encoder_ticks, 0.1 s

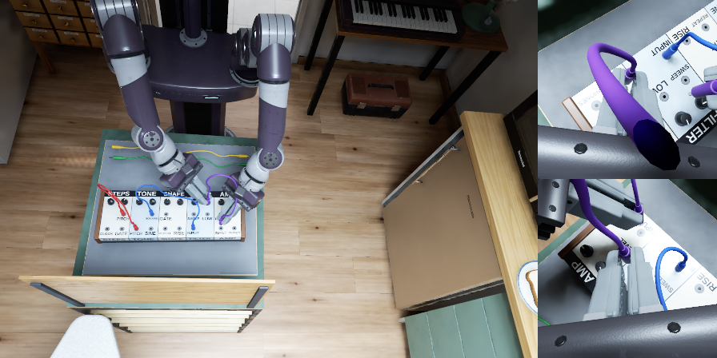R joints -19 35 -9 112 80 27 72, 524 70 149, 37 59 -72, 84 -54 -1, 9. L joints 6 46 -24 121 80 31 62, 566 127 119, 50 -46 -74, -67 -74 1, 8. Torso joints 691. Base. Camera 925 106 1111, -43 13 -89, 1 99 14
1836,2452,1946,3319,2953,2350,2863,9,2114,2567,1775,3429,2961,2399,2753,8,691,0,0,2048

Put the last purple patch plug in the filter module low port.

1835,2479,1972,3315,3055,2342,2748,0,2114,2571,1776,3431,2973,2398,2738,0,692,0,0,2048
